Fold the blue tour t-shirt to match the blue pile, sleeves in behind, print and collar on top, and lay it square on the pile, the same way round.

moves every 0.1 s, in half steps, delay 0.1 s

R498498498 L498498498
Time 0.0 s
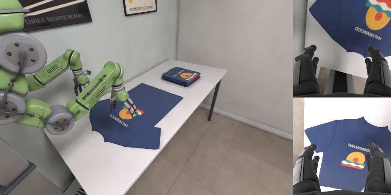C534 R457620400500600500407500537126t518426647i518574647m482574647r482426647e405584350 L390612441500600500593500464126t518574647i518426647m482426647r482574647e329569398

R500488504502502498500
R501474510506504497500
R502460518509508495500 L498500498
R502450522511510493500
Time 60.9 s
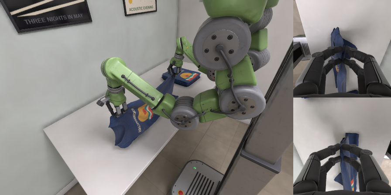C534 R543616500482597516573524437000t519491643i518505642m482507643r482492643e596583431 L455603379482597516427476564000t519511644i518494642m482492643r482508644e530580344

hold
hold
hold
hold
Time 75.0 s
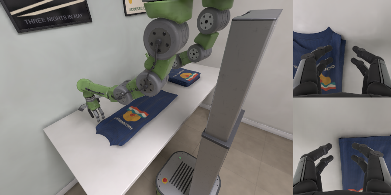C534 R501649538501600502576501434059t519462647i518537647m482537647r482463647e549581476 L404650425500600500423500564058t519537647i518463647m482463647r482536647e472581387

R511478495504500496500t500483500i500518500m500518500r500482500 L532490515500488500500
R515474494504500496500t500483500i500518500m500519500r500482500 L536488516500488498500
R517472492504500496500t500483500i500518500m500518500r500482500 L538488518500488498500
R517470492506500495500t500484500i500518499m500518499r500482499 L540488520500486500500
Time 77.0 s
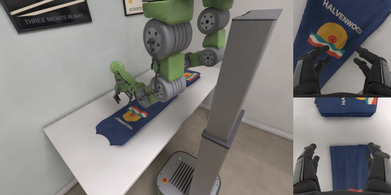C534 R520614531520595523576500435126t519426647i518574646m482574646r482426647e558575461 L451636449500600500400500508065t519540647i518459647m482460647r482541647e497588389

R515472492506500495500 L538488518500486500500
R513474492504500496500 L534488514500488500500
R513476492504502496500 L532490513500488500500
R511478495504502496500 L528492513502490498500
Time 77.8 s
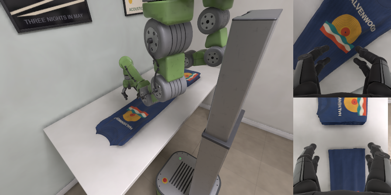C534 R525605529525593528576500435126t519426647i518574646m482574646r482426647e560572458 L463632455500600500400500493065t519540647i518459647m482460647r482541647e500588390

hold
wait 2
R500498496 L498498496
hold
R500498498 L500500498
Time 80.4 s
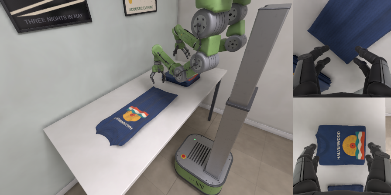C534 R579605585525593528575500434126t519426647i518574646m482574646r482426647e613572514 L516632512500600499400500494065t519540647i518459647m482460647r482541647e553588446

B499477500
B499487500
hold
hold
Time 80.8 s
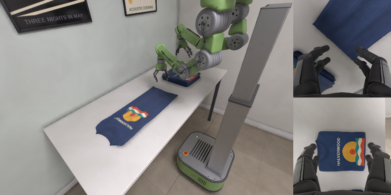C534 R583605590525593528575500434126t519426647i518574646m482574646r482426647e618572519 L521633517500600499400500494065t519540647i518459647m482460647r482541647e558588451

hold
hold
hold
hold
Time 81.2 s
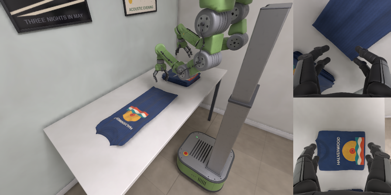C534 R582605589525593528575500434126t519426647i518574646m482574646r482426647e618572519 L520633516500600500400500494065t519540647i518459647m482460647r482541647e557588451

hold
hold
hold
hold
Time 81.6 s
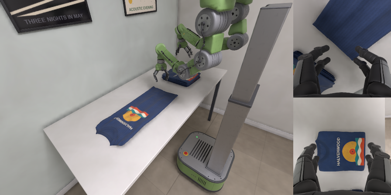C534 R583605589525593528575500434126t519426647i518574646m482574646r482426647e618572519 L521632516500600500400500494065t519540647i518459647m482460647r482541647e558588451

B500500501
B500501508
B501502518
B502503530
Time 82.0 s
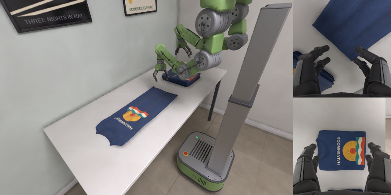C534 R579605588524593529577500436126t519426647i518574646m482574646r482426647e616572518 L519632514500600500400500491065t519540647i518459647m482460647r482541647e557588449

B503504541
B503505552
B503506560
B503506567
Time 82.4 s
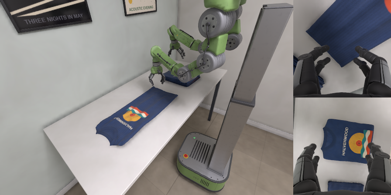C534 R556605580520593532585500448126t519426647i518574646m482574646r482426647e603572516 L508633497500600500403500477065t519540647i518459647m482460647r482541647e555588439

B504507572
B504507576
B504508578
B504508578
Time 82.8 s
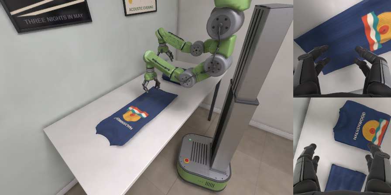C534 R525605561512593536595500469126t519426647i518574646m482574646r482426647e585572509 L496633469500600500410500455065t519540647i518459647m482460647r482541647e556588423

B504507577
B503507574
B503507569
B503506560
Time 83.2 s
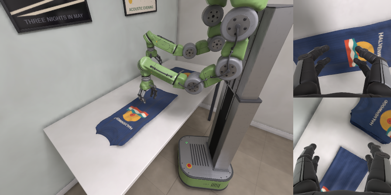C534 R497605532503593538600500493126t519426647i518574646m482574646r482426647e569572498 L492633436500600500424500435065t519540647i518459647m482460647r482541647e560588408

B503505553
B503504544
B502503533
B501502521
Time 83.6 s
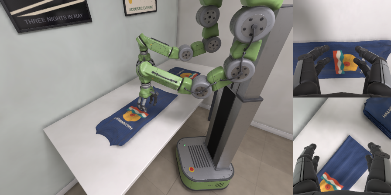C534 R487605517499593538600500504126t519426647i518574646m482574646r482426647e561572490 L492633421500600500432500427065t519540647i518459647m482460647r482541647e564588399

B500501510
hold
hold
hold
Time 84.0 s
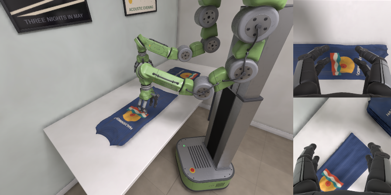C534 R486605515498593538600500506126t519426647i518574646m482574646r482426647e560572489 L493632419500600500433500426065t519540647i518459647m482460647r482541647e565588398

hold
hold
hold
hold
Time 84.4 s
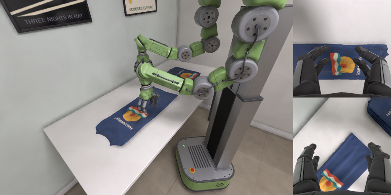C534 R485605515498593538600500506126t519426647i518574646m482574646r482426647e560572489 L492633419500600500433500426065t519540647i518459647m482460647r482541647e564588398

hold
R497504492498496500500t500502500i500497500m500498500r500502500 L503498510
R490512483496492498500t500507500i500492500m500492500r500508500 L504500518
R485518477496490498500t500512500i500487500m500488500r500512500 L504502522
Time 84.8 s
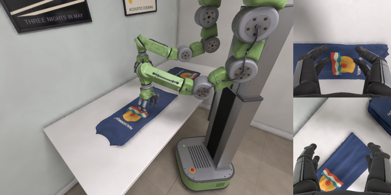C534 R484606513498593536600499509126t519429647i518570647m482571647r482429647e559572489 L493633421500600500433500426065t519540647i518459647m482460647r482541647e564588399

R483520474496490498500t500511500i500488500m500488500r500511500 L505504524
R483522474496488496500t500509500i500488500m500489500r500511500 L505504526
R481522472494486497500t500506500i500488500m500488500r500511500 L507506525
R480526468492486499500t500505500i500488500m500488500r500511500 L507506525
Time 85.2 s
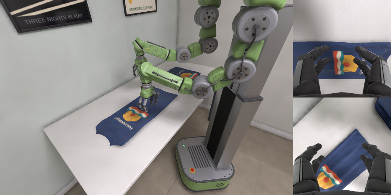C534 R479612507497595532598497519094t519443647i518553647m482553647r482446647e556574488 L493634427500600500433500426065t519540647i518459647m482460647r482541647e564588401

R478530466492486499500t500505500i500488500m500488500r500511500 L505508526
R478532466494484497500t500507499i500495500m500489500r500511500 L505512526
R476534464494482497500t500508499i500495500m500495500r500505500 L505514526
R476538464492482497500t500509500i500496500m500496500r500505500 L505518524500498500500
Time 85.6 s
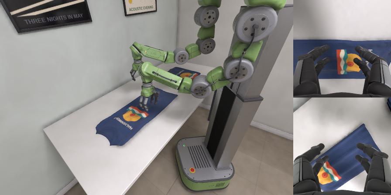C534 R473620499496596526595496531077t519451646i518544647m482543647r482456647e552576487 L494637433500600500433500426065t519540647i518459647m482460647r482541647e564589403

R476540464490482497500t500509500 L504520522
R476542462490482499500i500486499m500485498r500515498 L504522518
R476544462492480499500t500498500i500499500m500499500r500501500 L504522518
R476544464492480497500t500501500 L506524515
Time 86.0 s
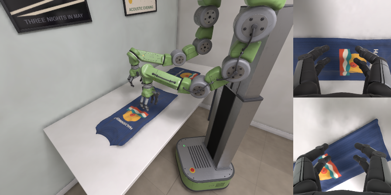C534 R468629492495598520590496542062t519458647i518536646m482534646r482465646e548578485 L494641437500600499434500425065t519540647i518459647m482460647r482541647e563590405

R476546466490480497500 L506526513502500502500
R476546468490480497500 L503526512
R478546468492480497500 L503528510
R481546470492480497500 L503530510
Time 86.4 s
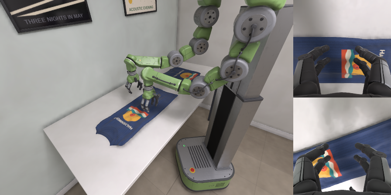C534 R463639485497599513583496555066t519459647i518541647m482540647r482459647e542578484 L495648440500600500434500425065t519540647i518459647m482460647r482541647e564591405

R483546474490480497500 L503530508500498500500
R485544477490482497500 L502528504
R488542479492482499500 L502528502
R488540481492482499500 L502526502
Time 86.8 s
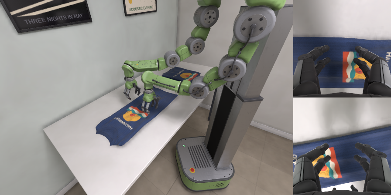C534 R459649480498600506574497567066t519459647i518541647m482540647r482459647e537578483 L495654441500600500435500424065t519540647i518459647m482460647r482541647e564592406

R490538483492484497500 L504526502
R492534487492486499500 L504524502
R495532491494488499500 L502524500
R495530492 L502520500
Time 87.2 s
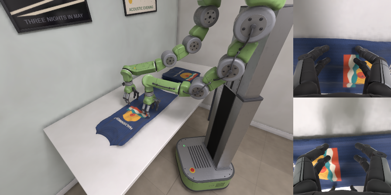C534 R457658477500600500566500575066t519459647i518541647m482540647r482459647e532576483 L495660441500600500434500424065t519540647i518459647m482460647r482541647e564593406

R497528492 L502520500
R499524494500498502500 L502518500
R502520496 L502514498
R502518498 L504514498
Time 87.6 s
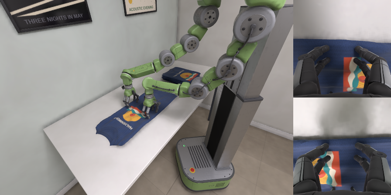C534 R456664476500600500565500576066t519459647i518541647m482540647r482459647e529575483 L495664442500600500434500424065t519540647i518459647m482460647r482541647e563593406

R502516498 L502512500
hold
hold
Lm500499500
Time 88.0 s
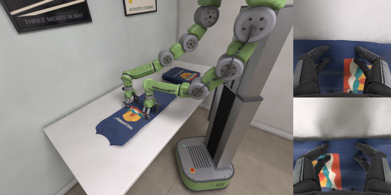C534 R455665475500600500565500576067t519459647i518541646m482541647r482459647e528575482 L495665442500600500435500424065t519541647i518460647m482460647r482541647e563593406

Lt500501500
Rt500502500i500498500m500498500r500502500 Lt500499500i500501500m500501500r500498500
R504502500t500507499i500490499m500490499r500510499 Lt500494499i500508499m500508499r500492499
Rt500513498i500480497m500480497r500519497 Lt500489499i500516498m500516498r500484498
Rt500517497i500476495m500476495r500524495 Lt500485498i500521496m500521496r500479496
Rt500512498i500484497m500484497r500516497 Lt500490499i500514498m500514498r500485498
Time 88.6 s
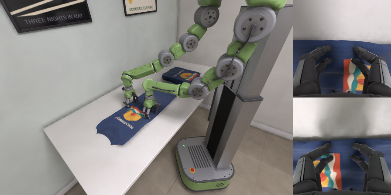C534 R455666475500600500565500576038t519471645i518525644m482525644r482475644e528575482 L495666442500600500435500424042t519531645i518473645m482473645r482528645e563593406

Rt500503500i500497500m500496500r500504500 Lt500497500i500504500m500504500r500496500
Rt500492502i500511503m500511503r500490503 Lt500506501i500491502m500491502r500509502
Rt500487502i500517503m500517503r500483503 Lt500510502i500485503m500485503r500514503
Rt500488502i500516503m500517503r500483503 Lt500510501i500485502m500485502r500514502
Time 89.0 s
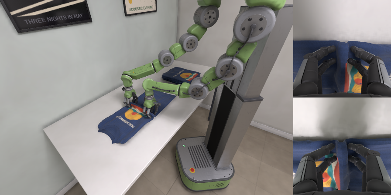C534 R455666475500600500565500576042t519469646i518527645m482527645r482473645e528575482 L495666442500600500435500424044t519531646i518472646m482472645r482528646e563593406

Rt500491501i500513501m500514501r500486501 Lt500508501i500488501m500488501r500512501
Rt500494501i500509501m500510501r500490501 Li500491500m500491500r500509500
Rr500493500 Lt500503500r500507500
Rt500502500i500500501m500500501r500500501 Lt500498500i500500501m500500501r500500501
